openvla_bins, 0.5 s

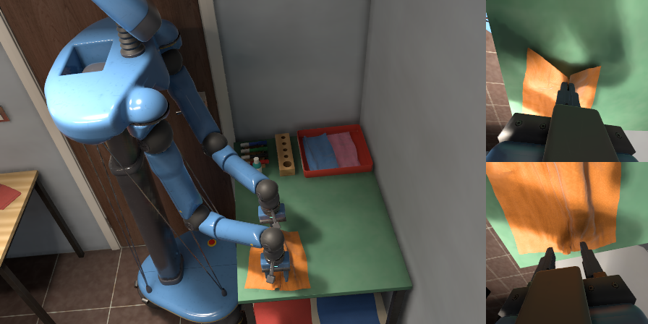R 120 402 1569, 12 71 69, 99 -8 -9, 50. L 123 254 1685, 18 71 68, 98 -13 -13, 2. Base. Camera 2217, -11 -71 -69

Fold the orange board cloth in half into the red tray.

129 139 140 128 127 129 137 128 128 128 128 128 128 4 128 128 128
